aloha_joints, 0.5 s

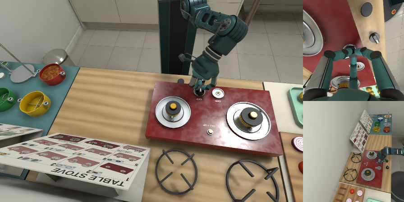R joints -13 4 107 -39 -98 -111, 417 10 94, 2 2 -100, -41 91 1, 9, tips 0 -13 151, 10 6 151, -12 7 151. Torso joints 829. Base. Camera 789 -173 654, -50 -4 -87, 7 99 -8
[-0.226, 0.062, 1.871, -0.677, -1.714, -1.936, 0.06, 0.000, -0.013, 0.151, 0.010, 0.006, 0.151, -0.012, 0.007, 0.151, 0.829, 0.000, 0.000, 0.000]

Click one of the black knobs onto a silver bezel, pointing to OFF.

[-0.225, 0.063, 1.838, -0.673, -1.692, -1.919, 0.00, -0.001, -0.003, 0.146, -0.003, 0.000, 0.144, 0.003, -0.004, 0.142, 0.829, 0.000, 0.000, 0.000]
